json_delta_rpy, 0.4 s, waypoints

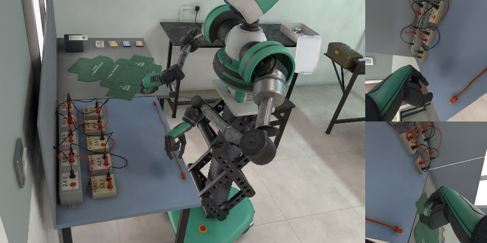R 344 -268 98, 2 -56 -83, 99 -9 8, 9, tips 15 29 124, 15 65 125, 7 43 74, -10 40 66, -21 39 60. L 327 219 101, 0 55 -84, -100 5 4, 9, tips 15 -30 124, 15 -65 125, 6 -43 74, -10 -40 66, -22 -39 59. Base. Camera 677 1140 972, -29 -76 -58, -95 28 12

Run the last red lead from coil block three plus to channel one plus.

{"right": {"position": {"x": -48.1, "y": -14.4, "z": -50.7}, "rotation": {"roll": -16.5, "pitch": 5.0, "yaw": 3.5}, "thumb": {"thumb_x": 0.0, "thumb_y": 0.1, "thumb_z": 0.0}, "index": {"index_x": -0.1, "index_y": -0.3, "index_z": -0.1}, "middle": {"middle_x": -0.1, "middle_y": 0.2, "middle_z": -0.3}, "ring": {"ring_x": 0.0, "ring_y": 0.0, "ring_z": -0.1}, "little": {"little_x": 0.2, "little_y": -0.1, "little_z": 0.1}}, "left": {"position": {"x": -35.7, "y": 10.9, "z": -52.9}, "rotation": {"roll": 17.2, "pitch": -2.9, "yaw": 2.3}, "thumb": {"thumb_x": -0.1, "thumb_y": -0.1, "thumb_z": 0.0}, "index": {"index_x": -0.1, "index_y": -0.4, "index_z": 0.0}, "middle": {"middle_x": -0.1, "middle_y": -0.2, "middle_z": -0.5}, "ring": {"ring_x": -0.1, "ring_y": -0.1, "ring_z": -0.6}, "little": {"little_x": 0.0, "little_y": 0.0, "little_z": 0.1}}, "base": {"forward": 0.0, "left": -0.1, "turn_left": 0.0}}
